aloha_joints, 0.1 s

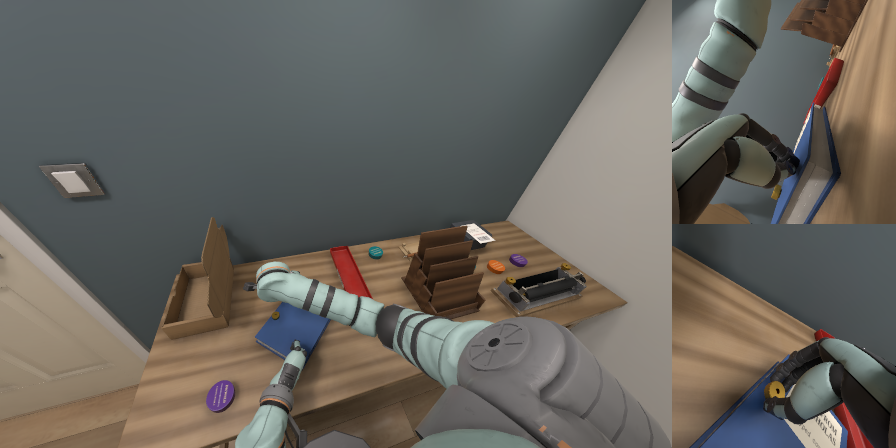R joints 34 23 -32 92 43 -127 131, 509 -215 46, 0 1 -100, 61 -79 -1, 14, tips 11 24 105, 20 51 105, 5 51 105. L joints 16 8 -64 96 -36 -35 47, 354 -143 40, 64 -29 -72, -33 73 -59, 0, tips 10 -39 102, 18 -42 105, 3 -42 106. Torso joints 284. Base. Camera 107 -53 646, 62 -49 -61, -59 -81 5
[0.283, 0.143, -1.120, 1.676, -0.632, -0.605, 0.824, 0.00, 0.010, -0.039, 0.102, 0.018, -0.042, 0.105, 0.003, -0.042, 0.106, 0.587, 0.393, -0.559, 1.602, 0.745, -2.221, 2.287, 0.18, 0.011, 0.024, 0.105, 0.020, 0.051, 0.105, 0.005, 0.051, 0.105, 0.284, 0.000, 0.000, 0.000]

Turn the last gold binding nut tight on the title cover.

[0.283, 0.143, -1.120, 1.666, -0.632, -0.602, 0.826, 0.00, 0.013, -0.041, 0.102, 0.017, -0.035, 0.103, 0.004, -0.037, 0.104, 0.631, 0.119, -0.310, 1.382, 0.643, -2.540, 2.660, 0.01, 0.016, 0.042, 0.099, 0.019, 0.044, 0.102, 0.005, 0.046, 0.103, 0.283, 0.000, 0.000, 0.000]
